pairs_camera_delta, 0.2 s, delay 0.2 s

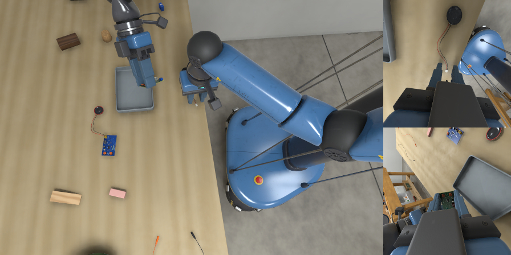R -124 -124 622, 19 86 47, -66 -24 71, 34. L 12 -91 690, -7 32 95, 97 -18 13, 26. Camera 650, 7 -32 -95

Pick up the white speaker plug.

R: position x=+0 y=+0 z=+0 grip=-10 | L: position x=+0 y=+5 z=+13 rotation rx=+0.0 ry=-0.1 rz=-0.5
